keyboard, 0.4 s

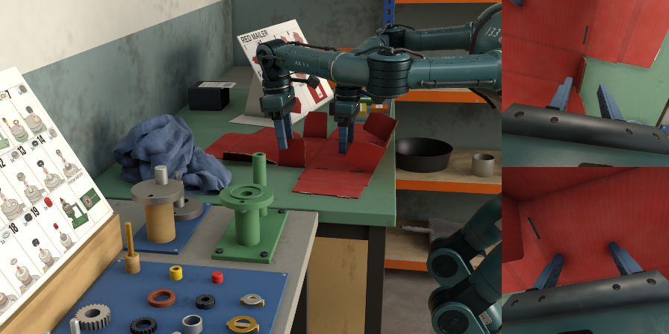R 237 508 1548, -1 100 0, -33 0 -94, 80. L 71 451 1407, 13 99 -4, -32 0 -95, 44. Base. Camera 523, -1 34 94, 100 3 0

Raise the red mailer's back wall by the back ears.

L> d4 f12 w5 x44
